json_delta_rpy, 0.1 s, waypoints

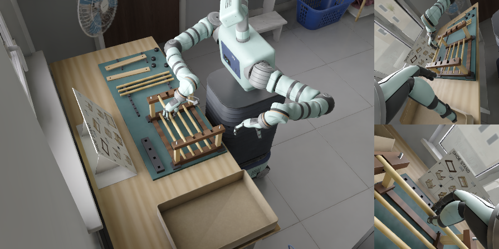R 522 158 175, 1 -3 -100, 100 1 1, 9, tips 12 28 105, 19 50 106, 3 50 107. L 299 464 281, 0 0 -100, -76 64 0, 81, tips 13 10 103, 18 -89 104, 3 -90 105. Base. Camera 962 1222 1489, -28 -58 -76, -90 43 1

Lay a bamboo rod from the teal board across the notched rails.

{"right": {"position": {"x": 0.0, "y": 0.0, "z": 2.0}, "rotation": {"roll": 0.4, "pitch": 0.2, "yaw": 0.0}, "grip": 0.15, "thumb": {"thumb_x": -0.1, "thumb_y": -1.7, "thumb_z": 0.1}, "index": {"index_x": 0.0, "index_y": 1.0, "index_z": 0.0}, "middle": {"middle_x": 0.0, "middle_y": 1.7, "middle_z": 0.1}}, "left": {"position": {"x": 0.1, "y": 0.4, "z": -0.1}, "rotation": {"roll": 0.1, "pitch": -0.1, "yaw": 0.4}}, "base": {"forward": 0.0, "left": -0.9, "turn_left": 0.0}}
